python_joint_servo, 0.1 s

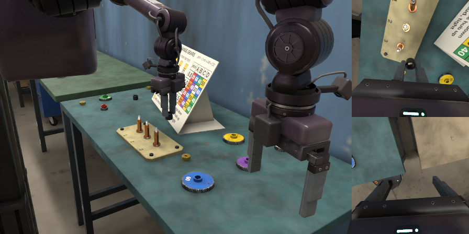R joints 10 111 -26 122 -66 10 117, 330 -438 1090, 0 0 -100, 0 -100 0, 110. L joints 87 41 -108 116 -72 -11 -83, 383 145 991, 1 0 -100, 91 41 1, 24. Torso joints 880. Base. Camera 32 -747 1362, 36 85 -38, 92 -39 0
right.servo_j([0.174, 1.946, -0.454, 2.121, -1.152, 0.180, 2.042])
right.gripper.move(0.110)
left.servo_j([1.522, 0.722, -1.893, 2.018, -1.261, -0.195, -1.441])
left.gripper.move(0.024)
torso.move(0.880)
base.move(0.000, 0.000, 0.000)

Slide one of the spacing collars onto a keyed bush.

right.servo_j([0.166, 1.940, -0.450, 2.116, -1.153, 0.176, 2.040])
left.servo_j([1.503, 0.750, -1.926, 2.119, -1.249, -0.250, -1.281])
left.gripper.move(0.000)
torso.move(0.882)
